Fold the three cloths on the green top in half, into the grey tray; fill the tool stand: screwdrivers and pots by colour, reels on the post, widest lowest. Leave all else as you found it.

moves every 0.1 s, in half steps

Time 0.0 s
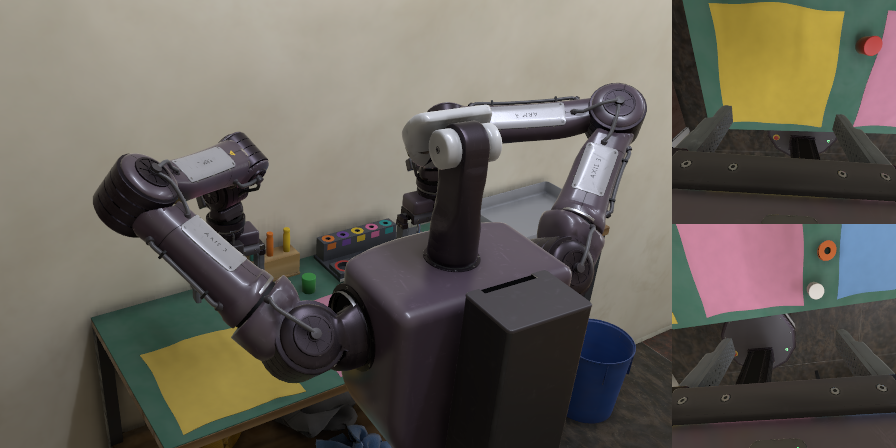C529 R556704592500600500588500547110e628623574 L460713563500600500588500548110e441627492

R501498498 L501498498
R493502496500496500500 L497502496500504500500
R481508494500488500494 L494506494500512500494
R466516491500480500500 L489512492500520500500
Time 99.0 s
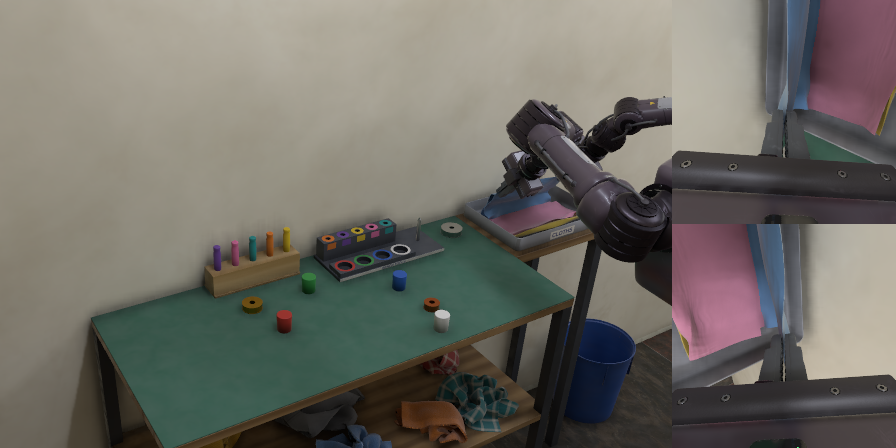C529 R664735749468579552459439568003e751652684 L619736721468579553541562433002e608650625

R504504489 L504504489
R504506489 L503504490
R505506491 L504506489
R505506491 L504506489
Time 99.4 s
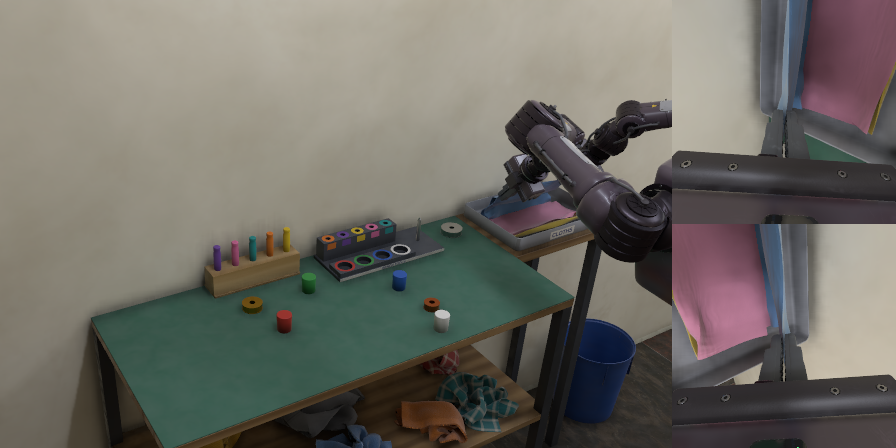C529 R665737747468579552459439568003e752653684 L620737719468579553540562433002e608650624

R504504489 L503506490
R504504489 L503506490
R505504491 L503506490
R505506491 L503506490
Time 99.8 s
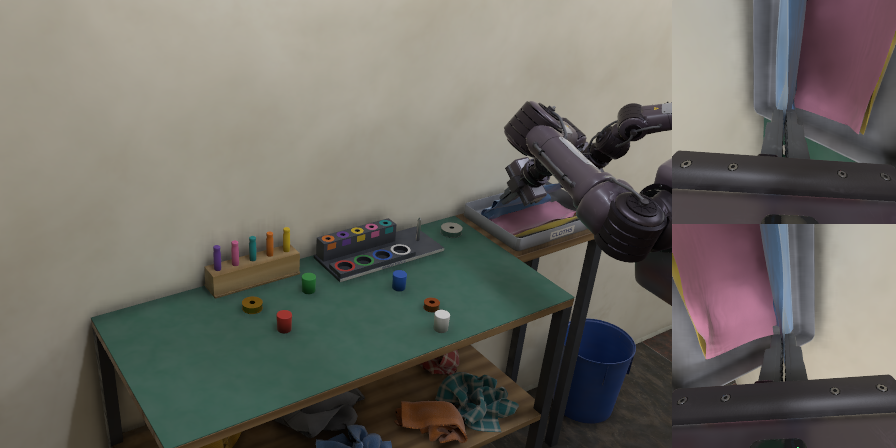C529 R666739746468579552459439568003e753654684 L621739718468579553540562433002e608651624

R503506490 L503506490
R503506490 L503504490
R503504490 L504504489
R503504490 L504506489
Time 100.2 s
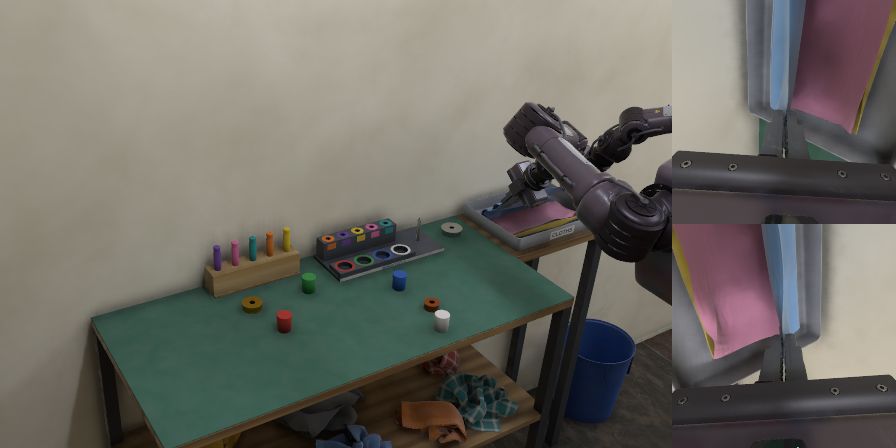C529 R667740744468579552459439568003e754654684 L622740716468579553541562433002e607651624

R504504489 L503506490
R504506489 L503504490
R505506491 L503506490
R505504491 L503506490
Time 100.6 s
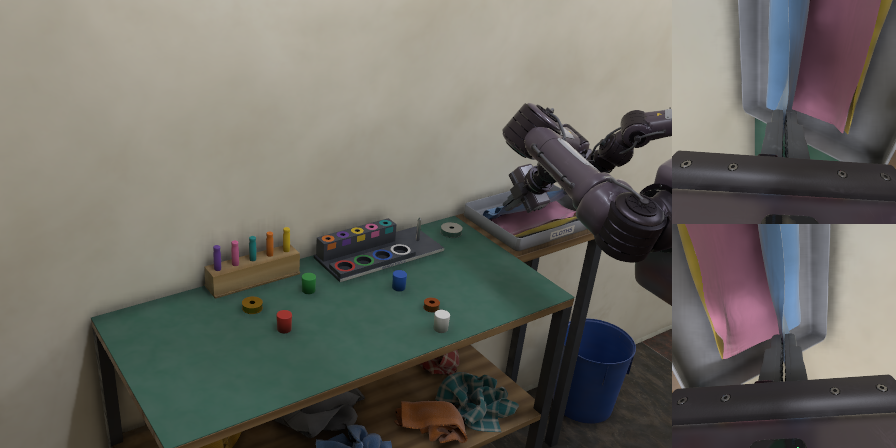C529 R668742742468579552459439568003e755655684 L623742715468579553540562433002e607652624

R505504491e506516501 L503506490
R503506490 L504506489
R503506490 L503506490
R503504490 L503506490
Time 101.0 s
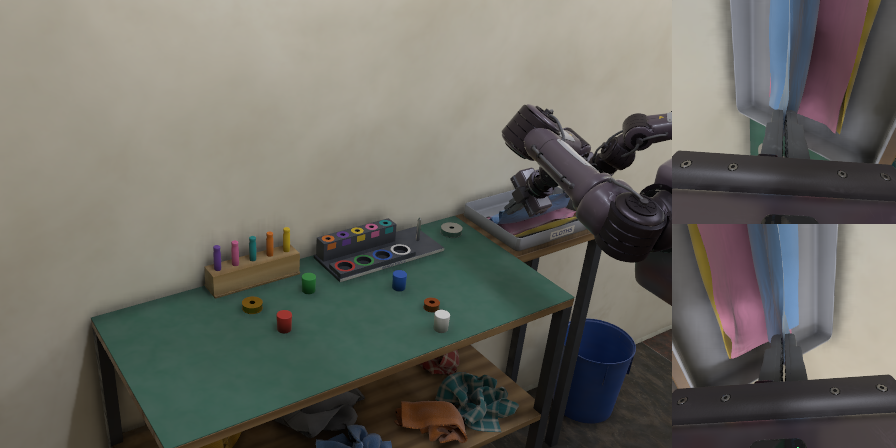C529 R669744741468579552459439568003e757657684 L624744713468579553540562433002e607653624

R503506490 L504506489
R505506491 L504506489
R505506491 L505506491
R504506489 L504506493
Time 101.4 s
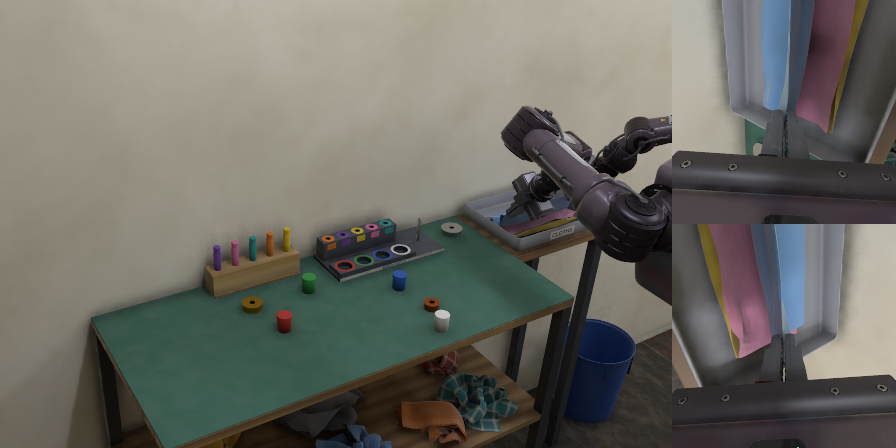C529 R670745739468579552459439568003e758658684 L625746712468579553540562433002e606653624

R504506489 L503506490
R505506491 L503506490
R505506491 L503506490
R503506490 L503506490
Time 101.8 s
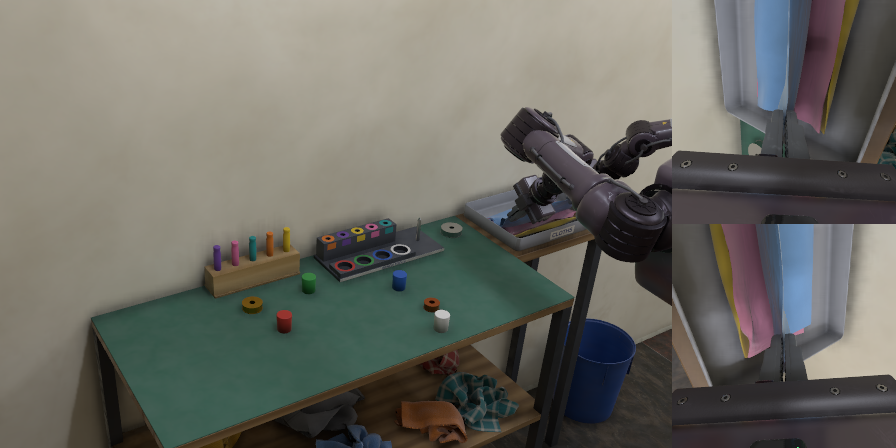C529 R671747738468579552459439568003e759659684 L626747710468579553541562433002e606654625

R503506490 L503506490
R503504490 L503506490
R502504492 L503506490
R504506493 L503506490
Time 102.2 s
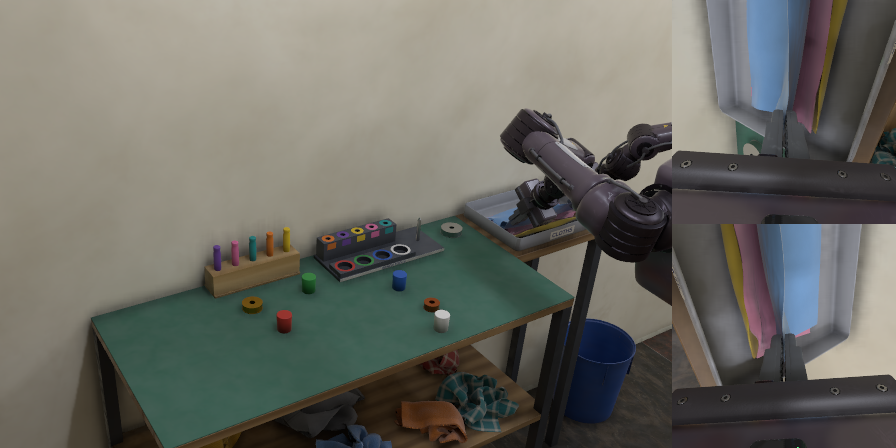C529 R672749736468579552459439568003e760659684 L627749709468579553540562433002e606655625

R505506491 L503506490
R503504490 L503506490
R502502492 L502504492
R500500496
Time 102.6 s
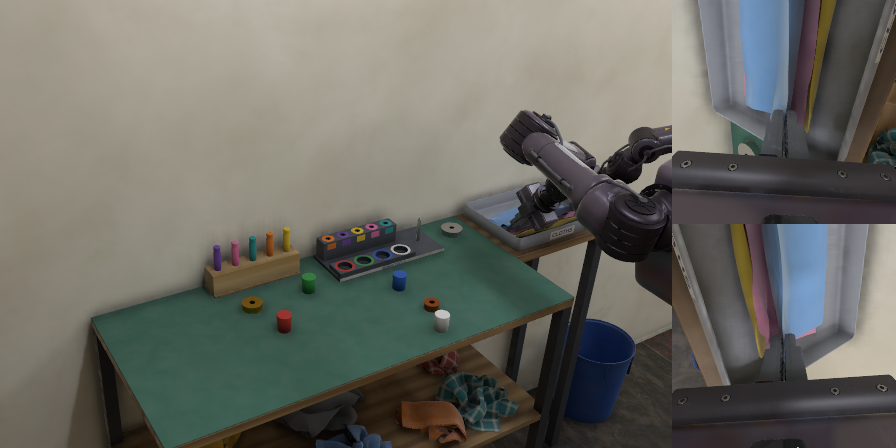C529 R672750735468579552459439568003e761660683 L627751707468579553541562433002e606656625

hold
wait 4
L498496499
hold
hold
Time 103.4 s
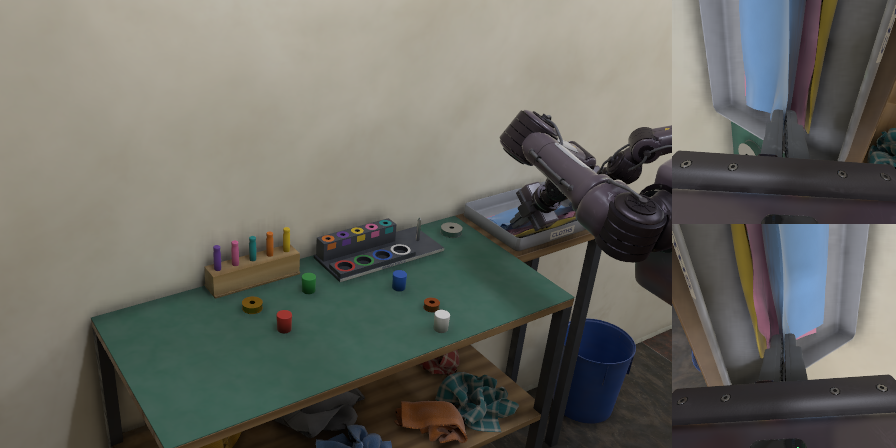C529 R672750735468579552459439568003e761660683 L627750707468579553540562433002e606656625

hold
R500498496 L500498496
R502498492 L502498492501498498500
R505498491 L506498489
R506498489502500501500 L506498489
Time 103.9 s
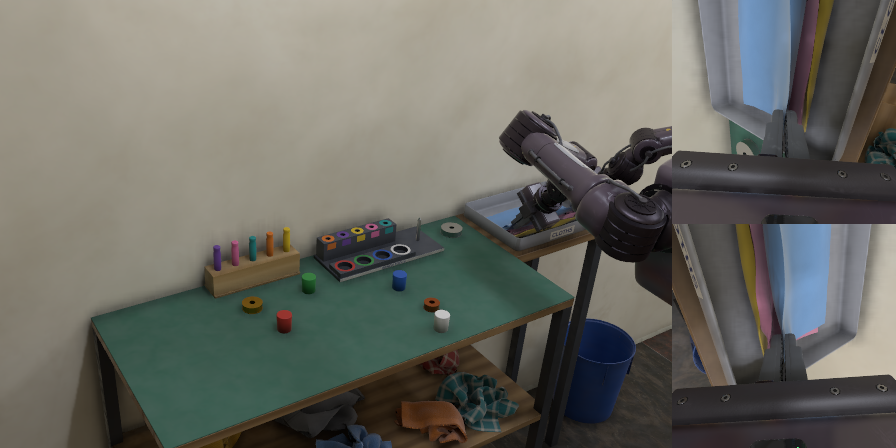C529 R673750734468579552459439568003e761660683 L628750706468579553542562433002e606656625

R506498489 L506498489
R506498489 L505498487
R504498489 L505500487
R505498487 L505500487
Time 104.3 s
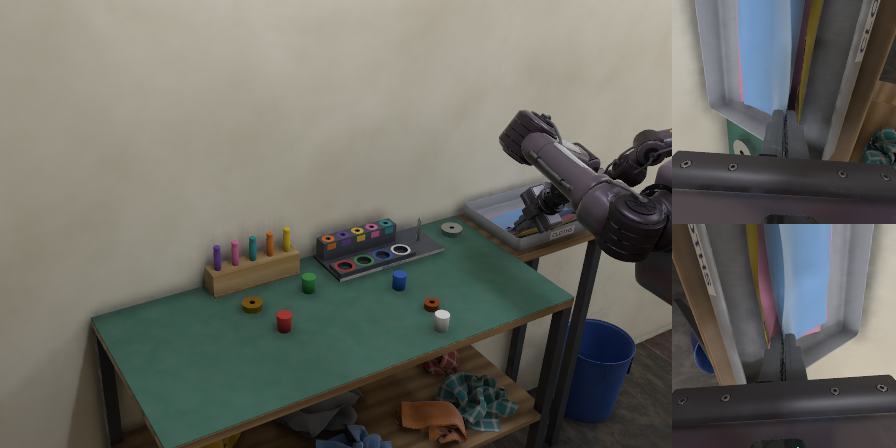C529 R674751732468579553459438567003e763660683 L629750704468579553541562433002e605655624

R505498487 L505498487
R506498489 L504498489
R504498493 L502498492
R501498494 L501498494
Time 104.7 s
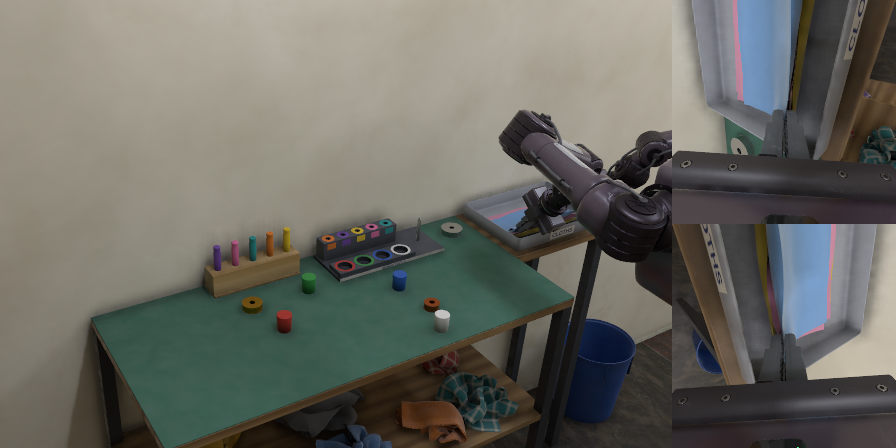C529 R675751730468579553459438567003e765660682 L630750702468579553541562433002e605655624

hold
hold
R499498497500498500519 L499500497500500500520
hold
hold
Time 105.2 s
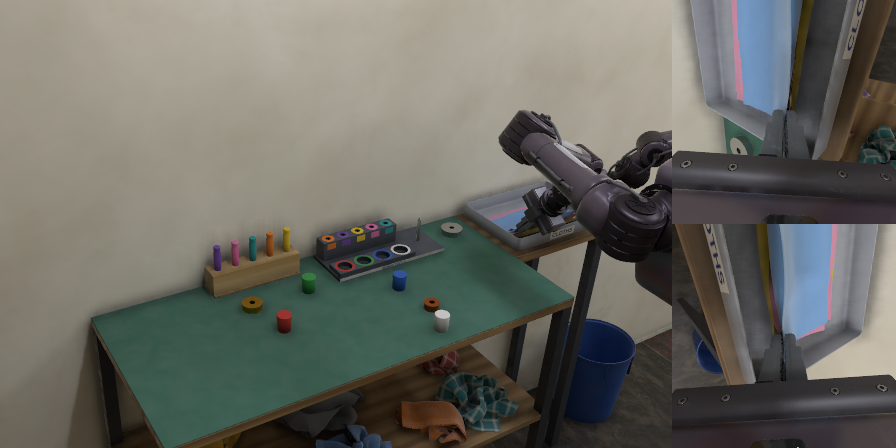C529 R675751730467579552459438567008e765661682 L630751702468579552542562433002e605655624

hold
hold
hold
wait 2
R502492492 L501492494
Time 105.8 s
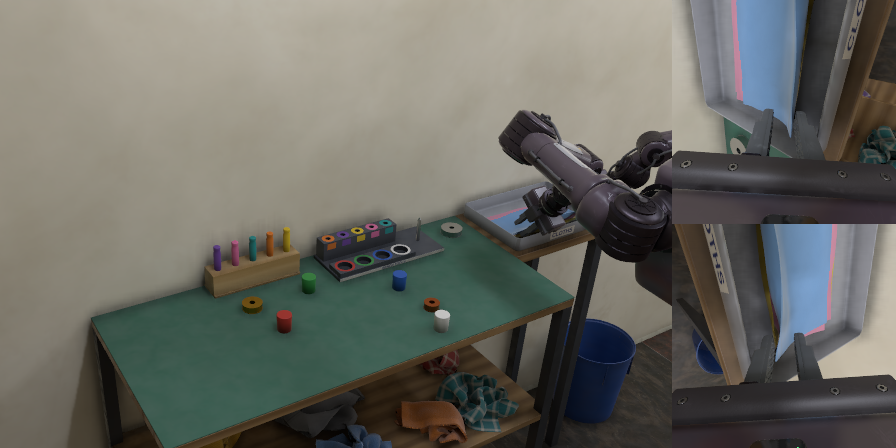C529 R675751730467579552459438567022e765661682 L630751702468579552541562433022e605655624

R506484489 L506484489e503490499
R509476484 L510478482e502482496
R511472481501502498500 L510474478
R509472480 L509470480
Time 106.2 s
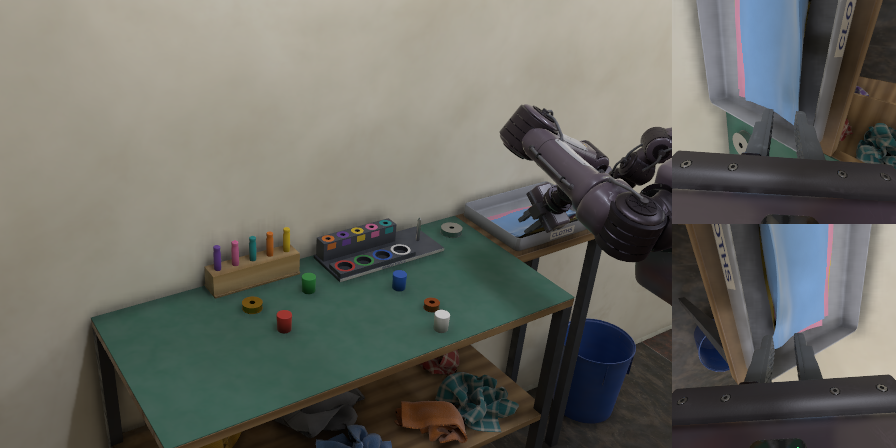C529 R677746727468579553459438567022e768659681 L632746699468579553541562433022e605652623

R508468481500500500505e508484493 L508468481498502499504
R511460479493500496500 L509458480493502496500
R513448475487502491509 L511450476487500491508
R513446473484502491500 L504448475485498490500
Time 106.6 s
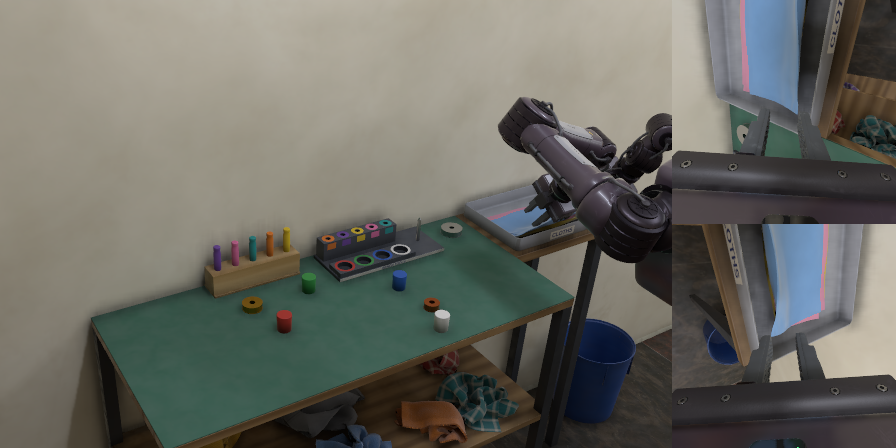C529 R680737723471582549457443570031e770654679 L635737695471582549543557430030e603647620

R513452475483506493500 L496456473488494489500
R515466481484516496500 L489468478493484487500e487484486
R509480487487524500505 L486480483500476487500
R508488489488530500500 L485486485504474489500
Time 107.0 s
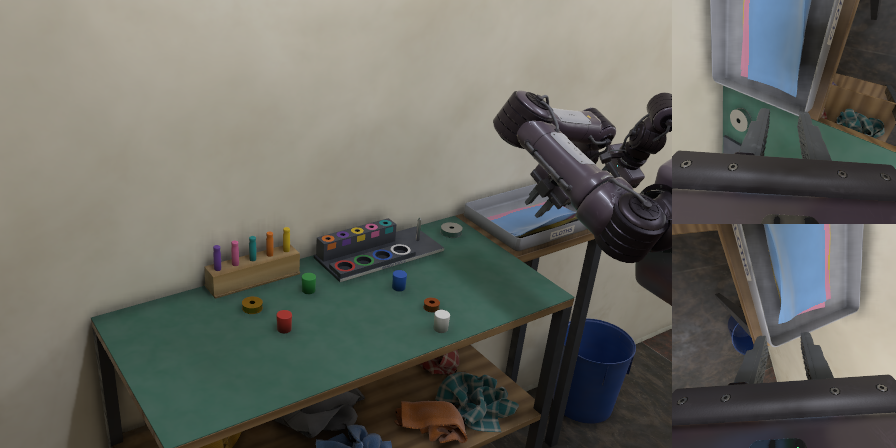C529 R683730719478588542464453581036e769650678 L633730691474587542556548433030e599643617

R508486489490530501500 L483488481504472489500
R509486487490530501500 L478488481505472487500
R510486485489530503504 L478488481505472487500e484494484
R510486485489530503500 L478488481503472486500e488488484
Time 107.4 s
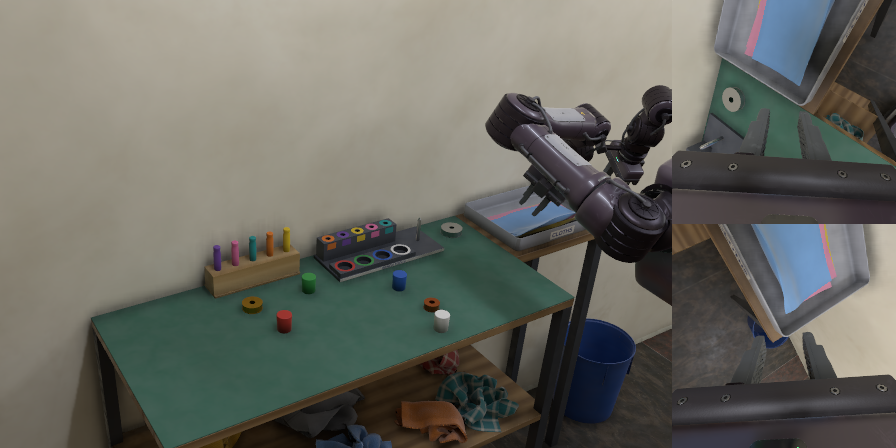C529 R685727717486591538486460590040e766649679 L629728687474588539573544448030e595642613

R512488486487530502503 L481488481503472486500e488488484
R509488487487528502500e483486502 L478490481505472487500e486490483
R509488487490528501500e483478498 L477490480504474489500e486490483
R510486485490530501500e484474496 L477488480504474489500e485494482
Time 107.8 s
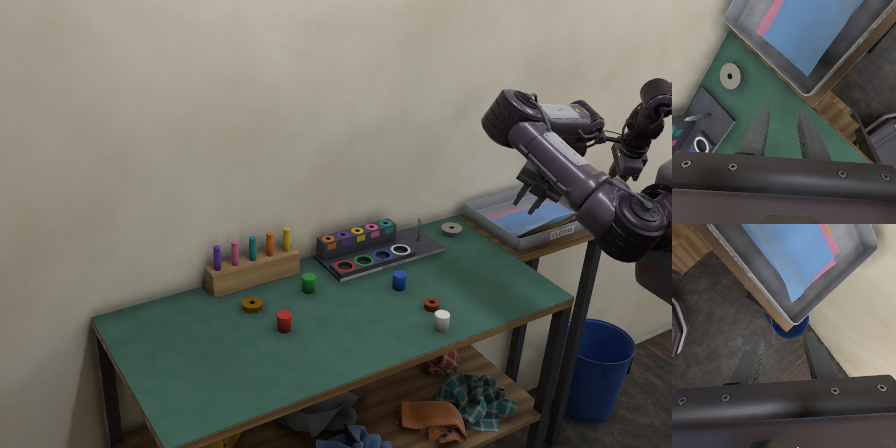C529 R687725715491594533505467594043e764645679 L625726684475590537585538464030e592639609

R510486482487530502505e485474494 L479488480503472486500e483498481
R511486483487530502500e487474495 L478490481503472486500e485492481
R510488485489528503500e488474493 L478490481505472487500e489484478
R510488485489528503500e488474493 L480488482505472487500e487490477
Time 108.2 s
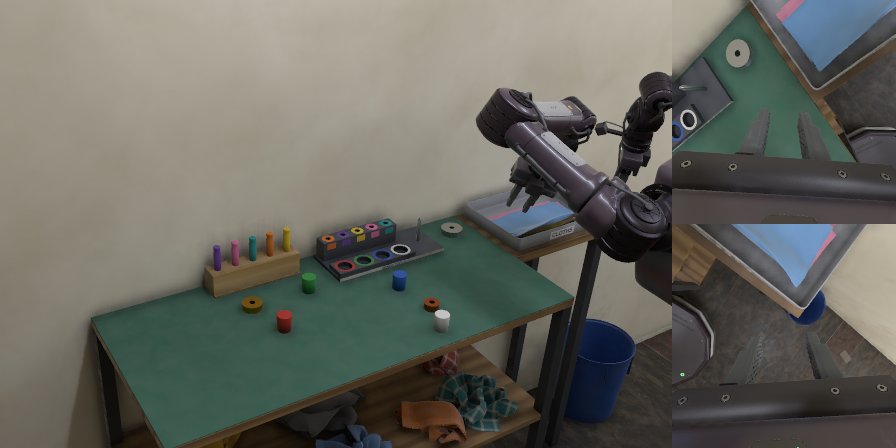C529 R690722711497597525530477593048e762639677 L619723680477591534595528488030e589637604

R510486485490530501504e488478493 L478488481504472489500
R510486485488530500500e490486497 L478488481502474488500
R509488484487530502500e494494499 L478490481503474486500
R509488484489528503500e496490495 L480490482505472487500
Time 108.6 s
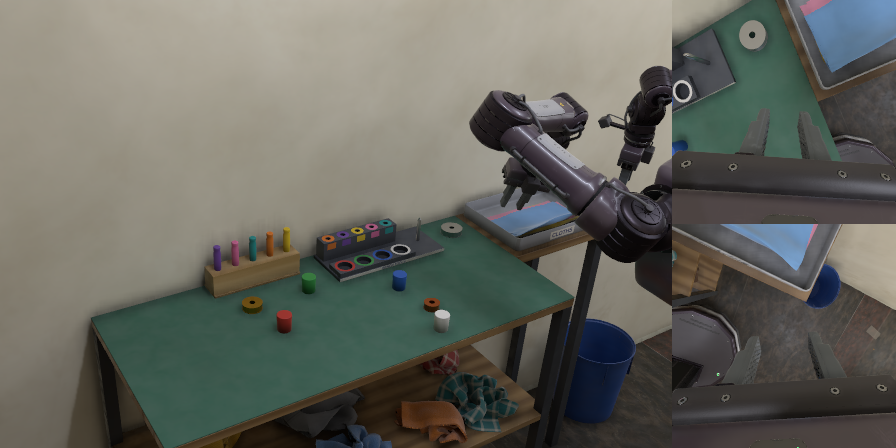C529 R692720708500599517551486585052e761636675 L614721676480593532598519509030e584637599

R510486485489528503505e495484493 L481490481505472487500
R511486483487530502500e496488495 L481488481505472487500e486496476
R510486482487530502500 L478488481504472489500e493486476
R509488484490530501500e499494497 L477488483502472488500e490492476
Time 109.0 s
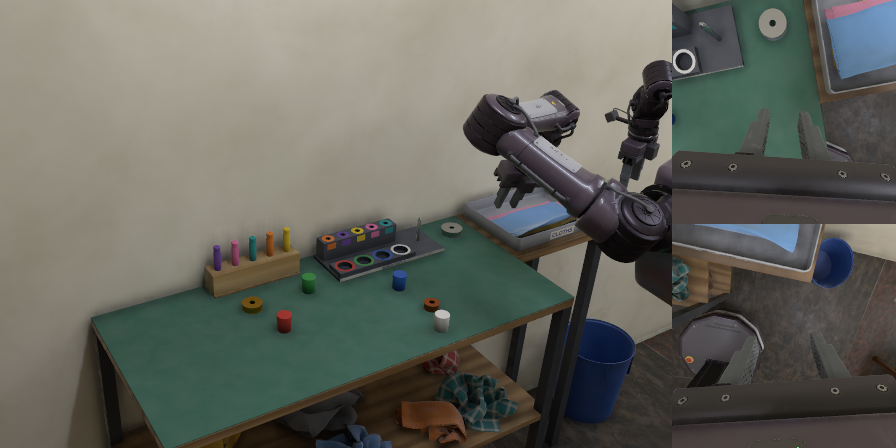C529 R695717705501600507569494572057e762634674 L610719673482593531595508531030e581636593

R508488486490528501503e497486494 L482490483503474486500e485502478
R507490488490522501500e497490496 L485490485503480490500
R505492491495514502500 L490494490503486495500
R503496495497508501500 L496496495502492496500
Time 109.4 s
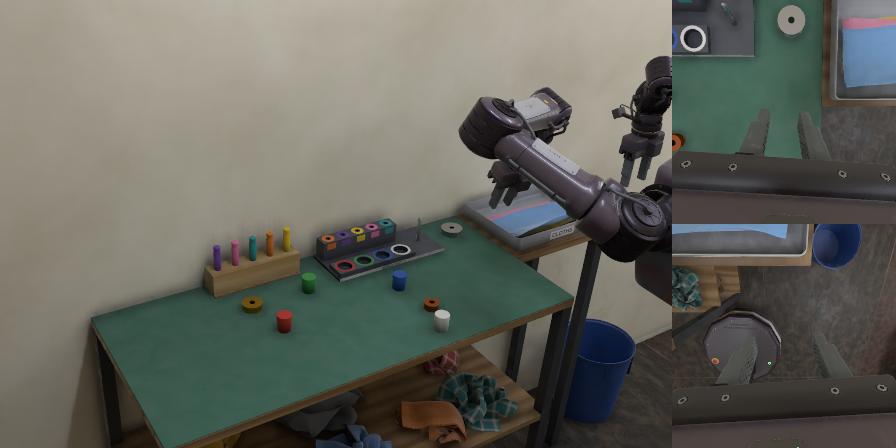C529 R696715703500600501581499559060e763632673 L606717670484594531589500546030e578636588

L499498497
hold
hold
hold
B500501500
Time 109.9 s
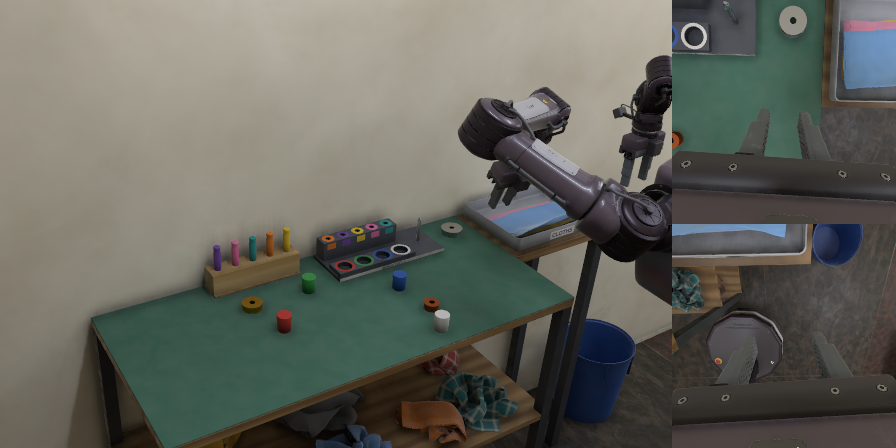C529 R696715703500600500581500558060e763632673 L606717670484594530588500547030e578637588

B500506500
B500517500
B501529500
B501540500
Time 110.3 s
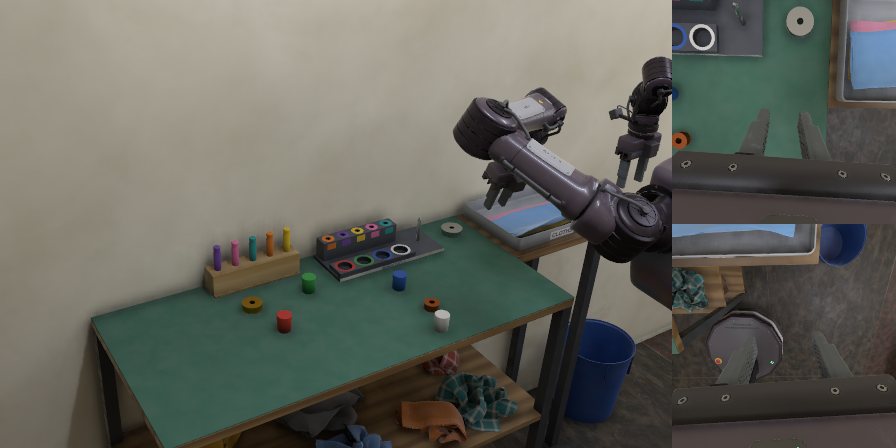C529 R691715700500600500581500558060e757632670 L601717667484594530588500547030e572637585

B501549500
B501556500
B501560500
B501560499
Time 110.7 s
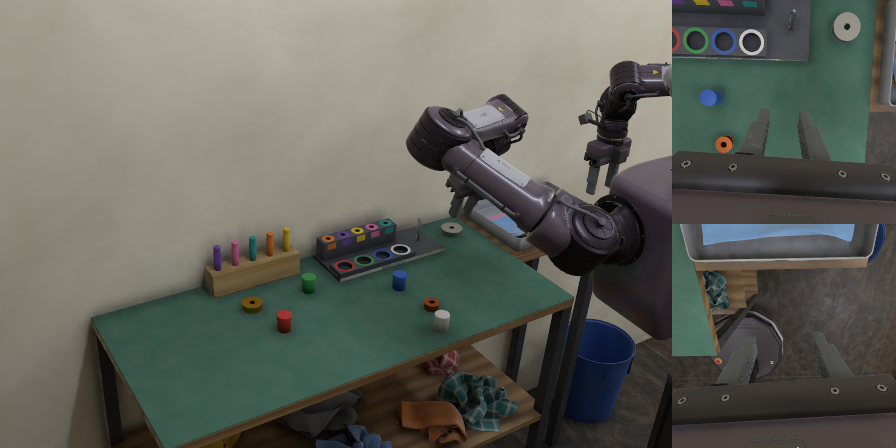C529 R668715689500600500581500558060e735632658 L578717656484594530588500547030e550637574

B501559499
B501556500
B501551500
B501543500
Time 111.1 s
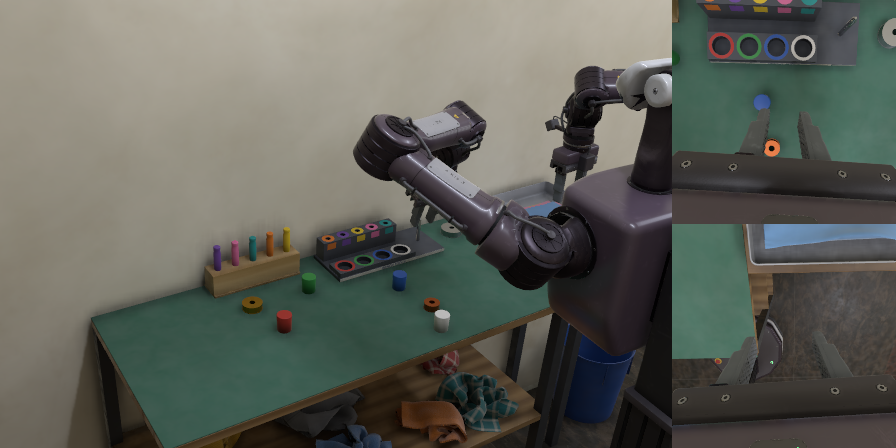C529 R646715677500600501582499558060e713632647 L556717644485594531589499546030e528637562

B501533500
B500522500
B500510500
hold
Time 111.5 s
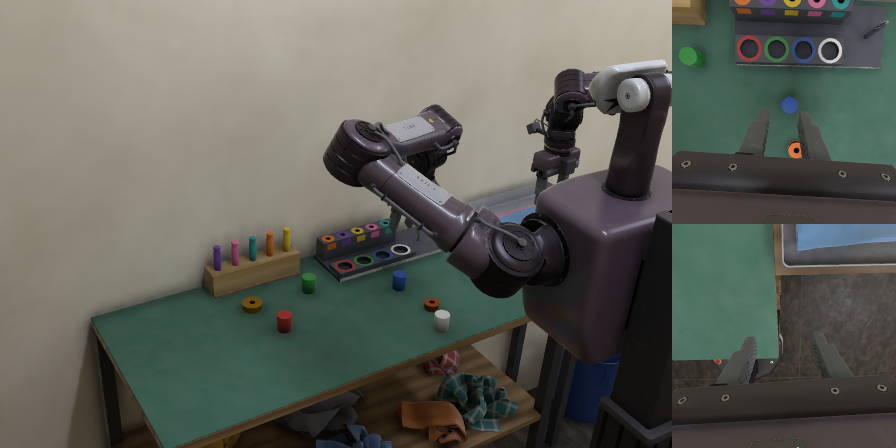C529 R636715672501600501581499558060e704632642 L546717639485594531589499546030e519637558

hold
hold
hold
hold
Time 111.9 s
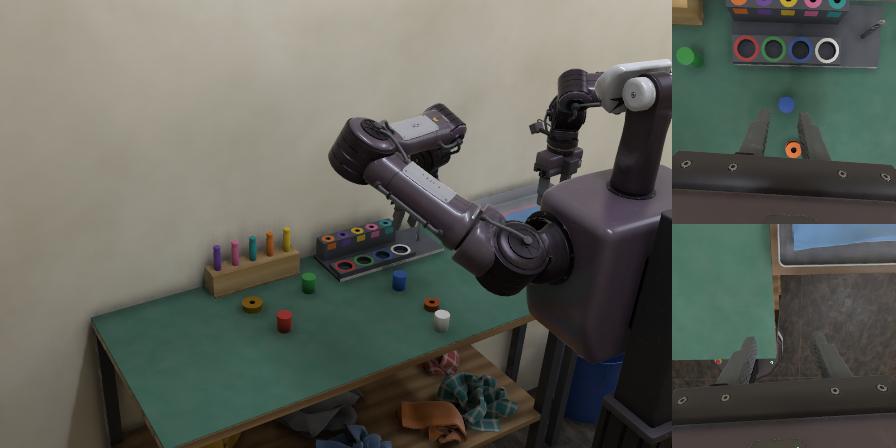C529 R637715673500600500582500558060e704632642 L547717640484594530589500546030e519637558

hold
hold
hold
L481500501502500501500
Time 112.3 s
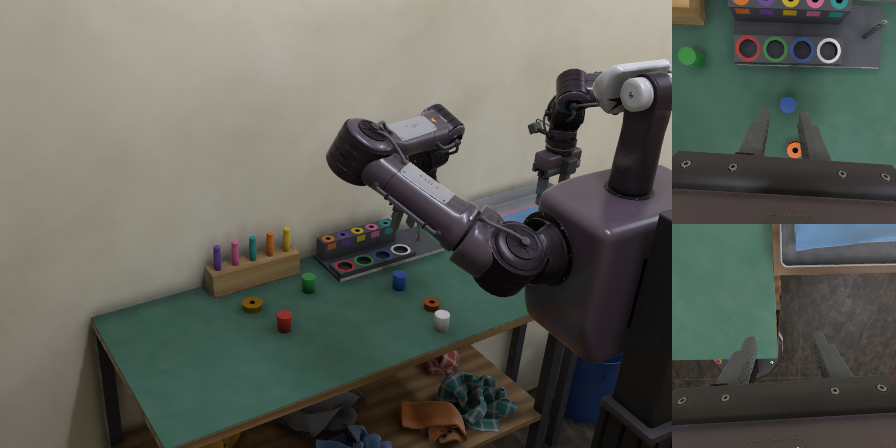C529 R637715672500600500581500558060e704632642 L547717639484594530588500547030e519637558

L458502507505498503500
L437504511509498505500
L422504514511498506500
L416504516511498506500
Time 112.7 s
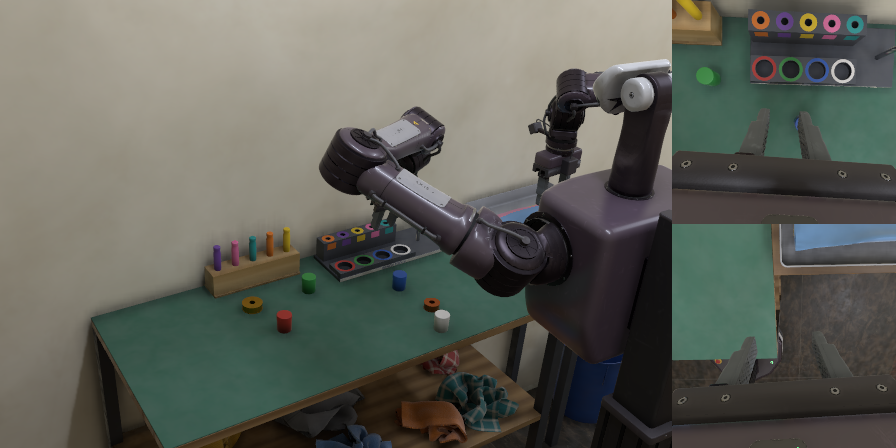C529 R637715672500600500581500558060e704632642 L534718642481592535588500548030e515640553

L416502516511498506500e488512480
L417504514511496506500
L419502515511496506500
L419502515510498507500
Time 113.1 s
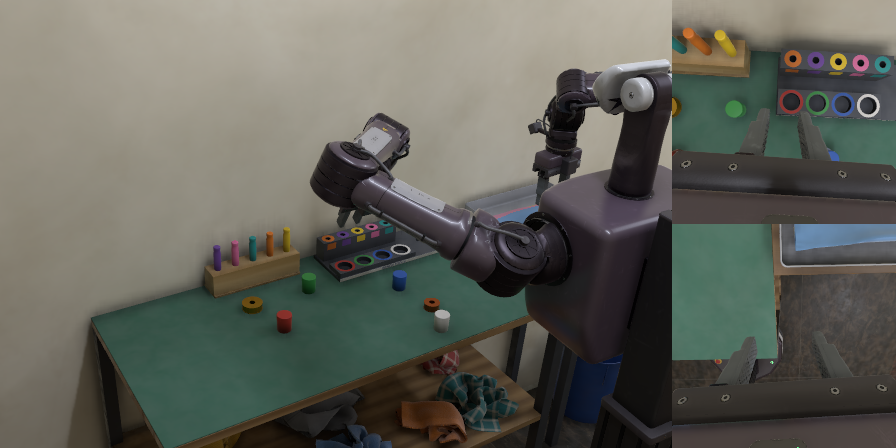C529 R637715672500600500581500558060e704632642 L515719646477588542587500550030e512643547

L416504516510498507497
L418506517511496506500
L422508514511496506500e494514494
L434514512509498505500e497510501
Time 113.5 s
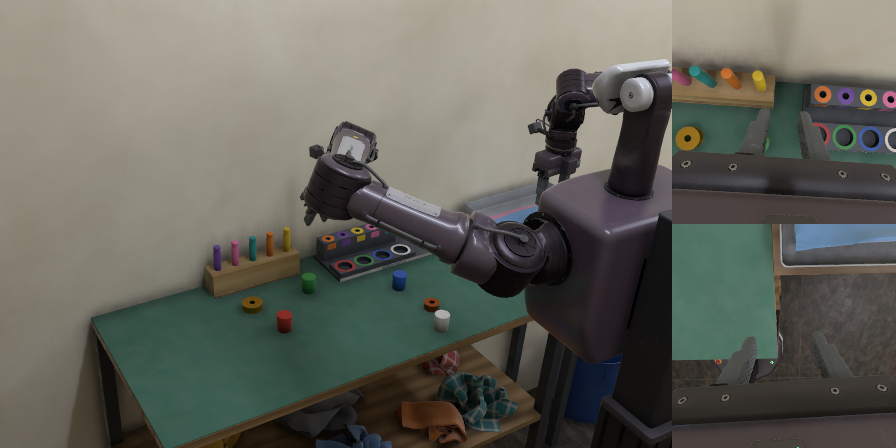C529 R637715672500600500581500558060e704632642 L496721650471583547586500552030e510647544

L449520511505500503500
L461530508
L471532507
L479526505e496526511
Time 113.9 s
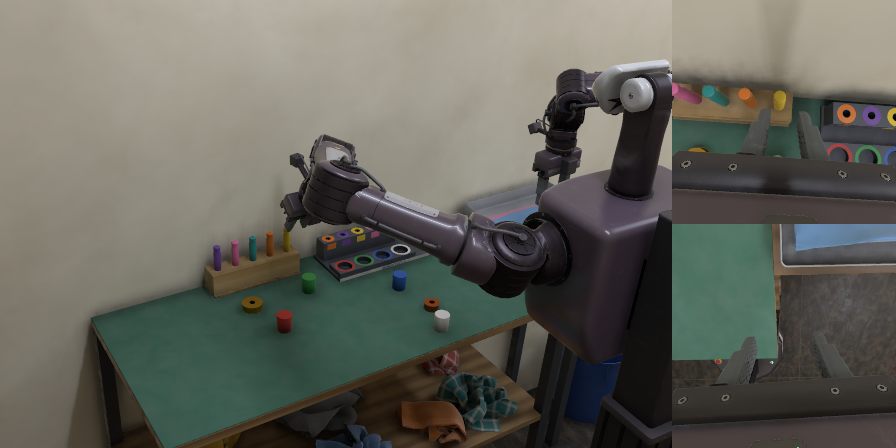C529 R637715672500600500581500558060e704632642 L486727652471582549586500552027e509650546

L487518502e495528509
Le499514506
L501500498
hold
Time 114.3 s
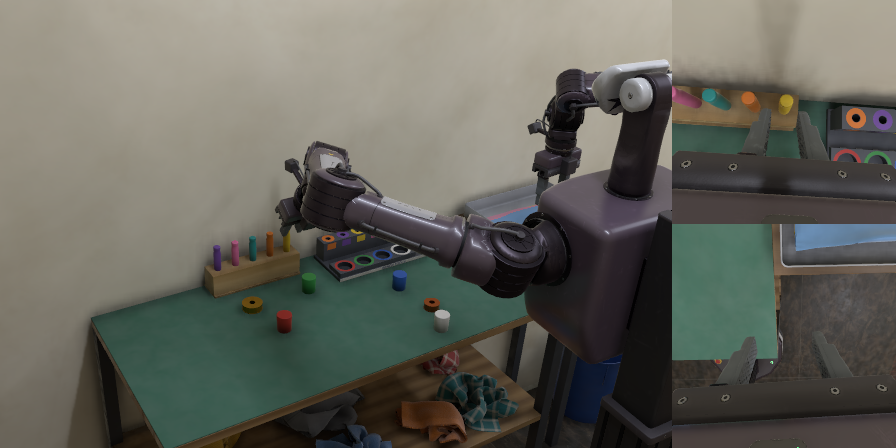C529 R637715672500600500581500558060e704632642 L485730653471582549586500552027e508654546

hold
hold
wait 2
L503500499
hold
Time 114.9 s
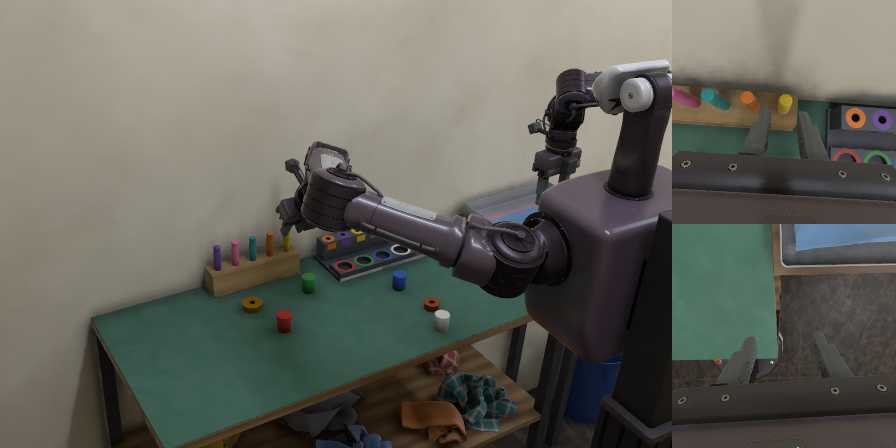C529 R637715672500600500581500558060e704632642 L485730653471582549586500552027e509654546

hold
hold
L499504502
L496514507
L492524514
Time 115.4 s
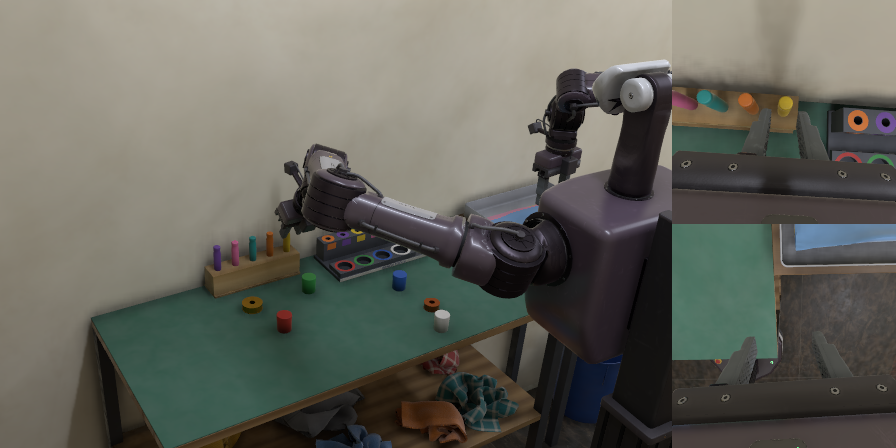C529 R637715672500600500581500558060e704632642 L484733654471582549586500552027e509654547

L490528518
L489530517
L489528517
L491522513
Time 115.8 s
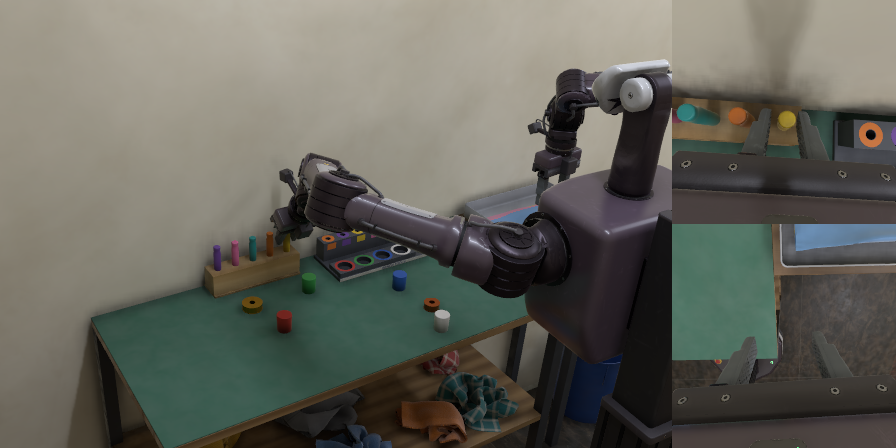C529 R637715672500600500581500558060e704632642 L481740659471582549586500552027e510658553

L496514507
L499506502
hold
hold
hold
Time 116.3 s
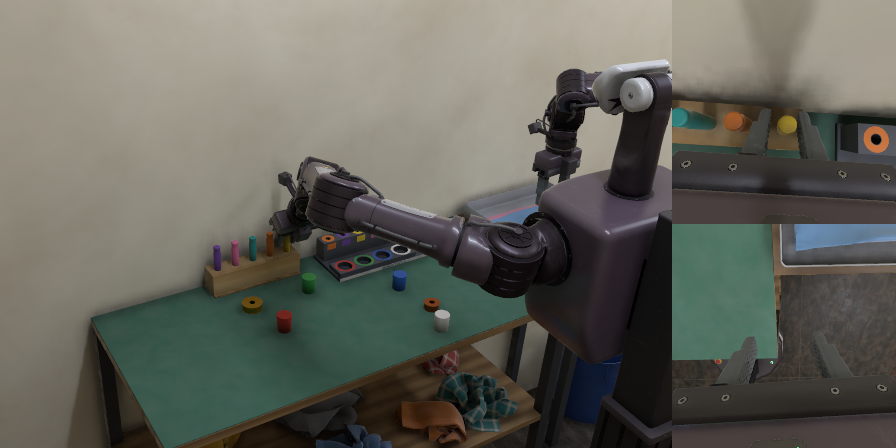C529 R637715672500600500581500558060e704632642 L481741660471582549586500552027e510659554

L501496498502498501473
hold
L501498498500500500500
hold
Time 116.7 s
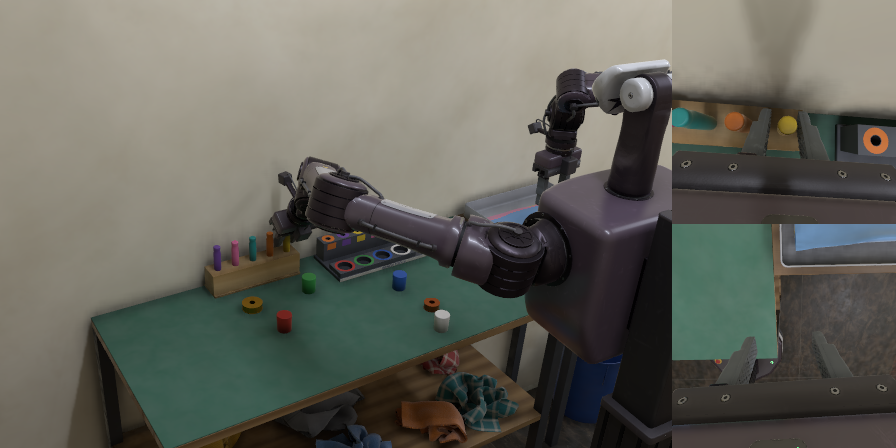C529 R637715672500600500581500558060e704632642 L480741660470582549585500552026e510659554

hold
hold
hold
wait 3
L502488496
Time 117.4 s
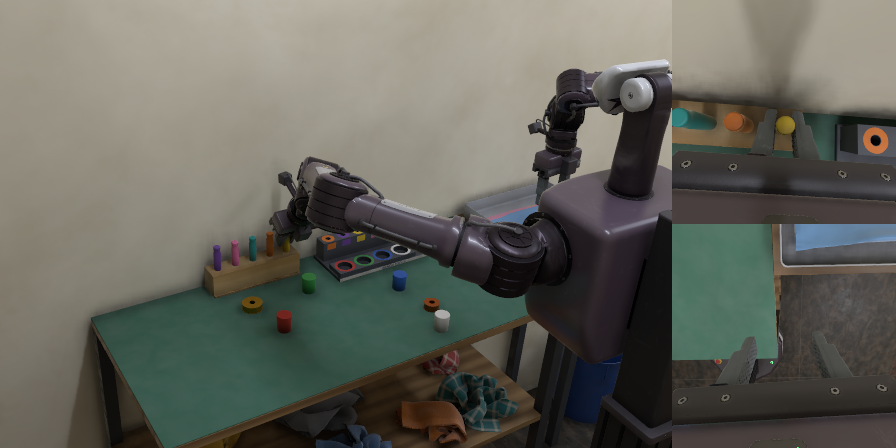C529 R637715672500600500581500558060e704632642 L480741660470582549585500552016e510659554

L502474496
L501460498e504480505
L503454499
L503452499
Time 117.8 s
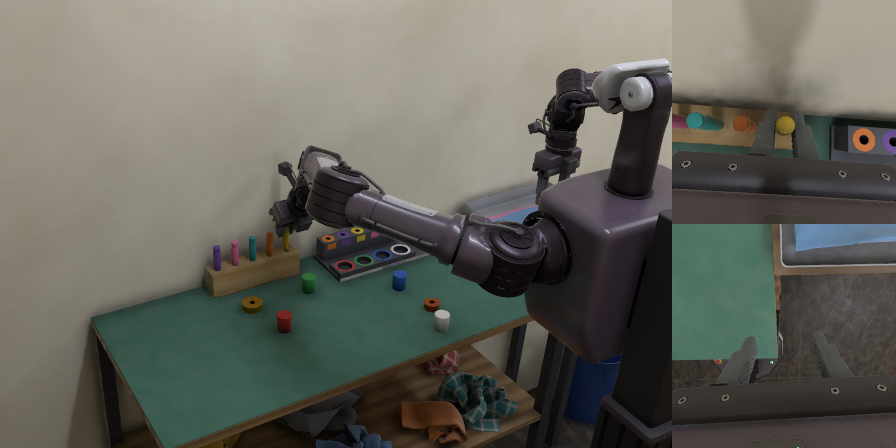C529 R637715672500600500581500558060e704632642 L481734660470582549585500552016e510655553

L503452499
L508450502
L516448504
L532452513
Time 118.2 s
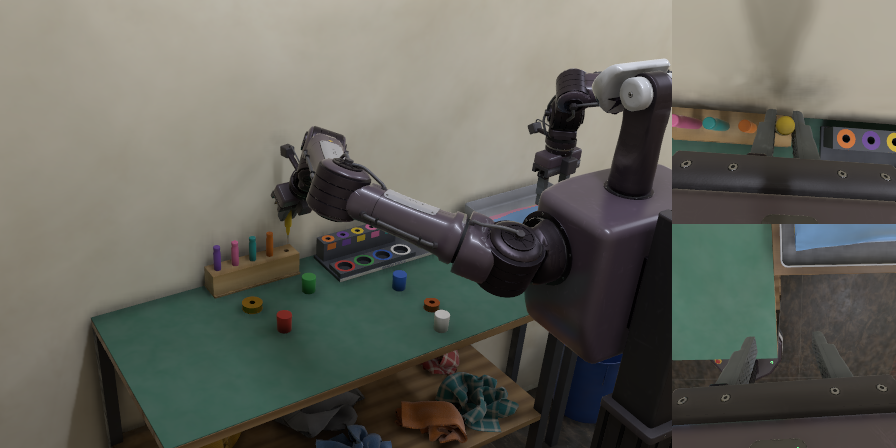C529 R637715672500600500581500558060e704632642 L482723660470582549585500552016e511652552

L545460522e518478530
L561476531e522482539
L570490538e524492547
L576498541e528496554
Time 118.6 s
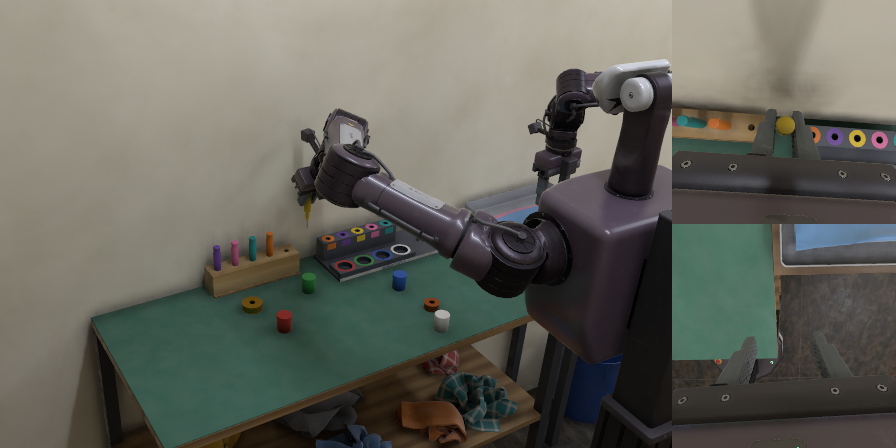C529 R637715672500600500581500558060e704632642 L495717667470582549585500552016e515648559

L575498538
L575498538
L575498538
L575498538
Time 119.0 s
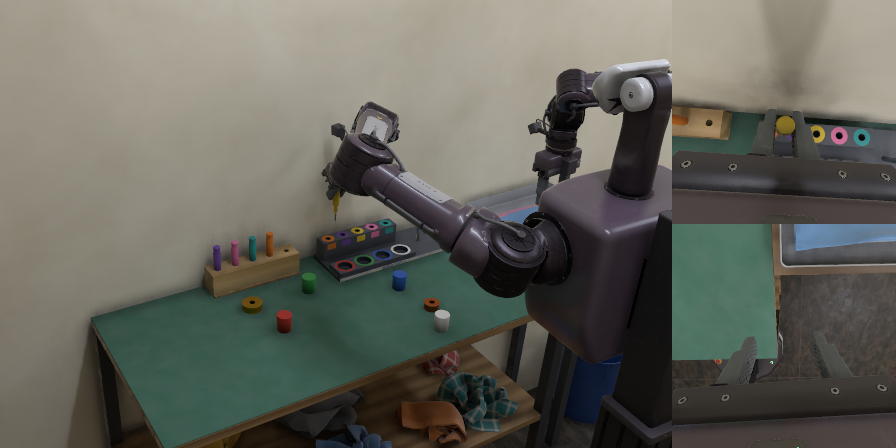C529 R637715672500600500581500558060e704632642 L511717677470582549585500552016e521647570

L570500538e544498553
L554510527
L533516515
L513520505
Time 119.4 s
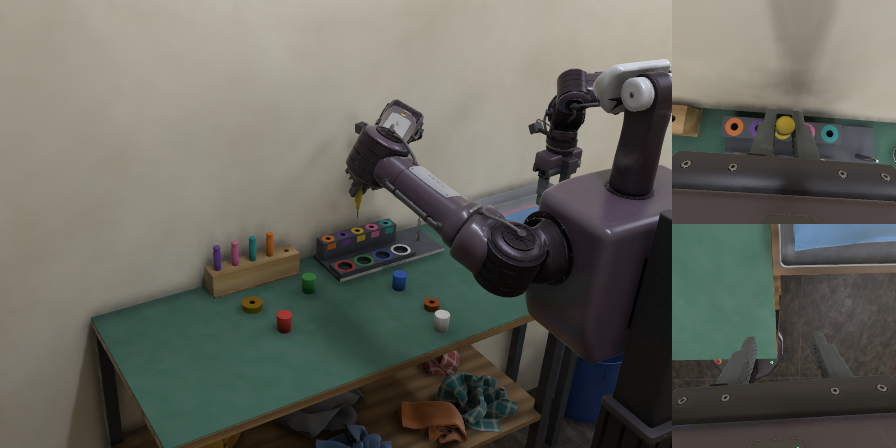C529 R637715673500600500581500558060e704632642 L523720684470582549585500552016e528648578

L501514498
hold
hold
hold
hold
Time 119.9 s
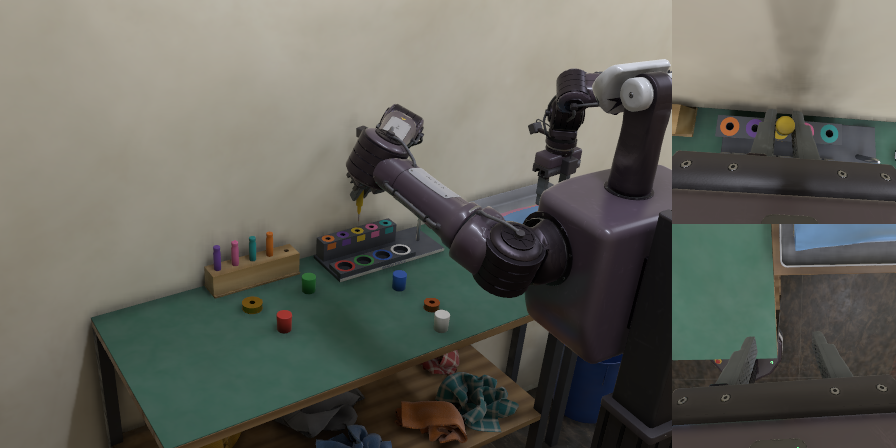C529 R637715672500600500581500558060e704632642 L524722684470582549585500552016e528649578

L499500497
L499502497
L499506497
L497508496
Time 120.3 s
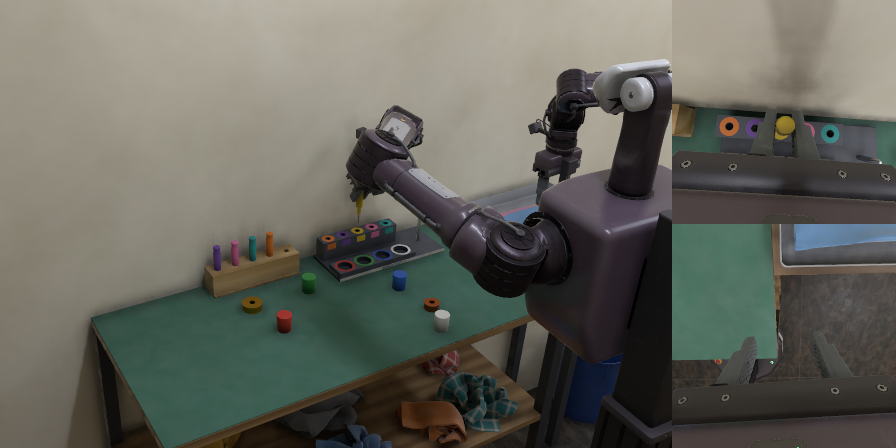C529 R637715672500600500581500558060e704632642 L523723684470582549585500552016e528649578

L498510495
L500510496
L499510497
L499510497
